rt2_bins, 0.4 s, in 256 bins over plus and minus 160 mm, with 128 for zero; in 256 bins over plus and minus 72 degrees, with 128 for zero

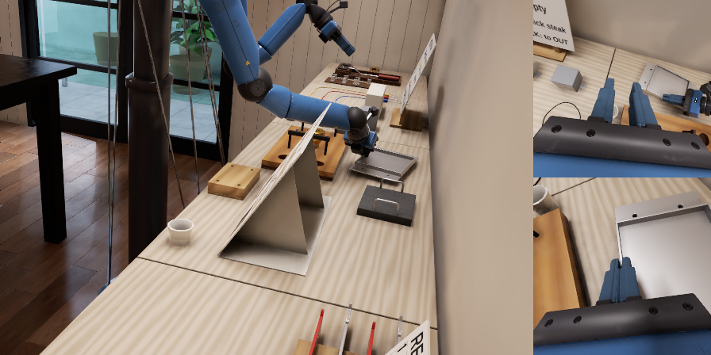R 582 83 37, 30 70 -65, 92 -39 0, 4. L 497 313 322, 76 -6 -64, -7 -100 0, 24. Base. Camera 376 -1604 603, -6 92 -38, 99 10 10

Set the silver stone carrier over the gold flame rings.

0 128 128 138 128 128 128 255 128 128 128 128 128 128 189 128 128 128
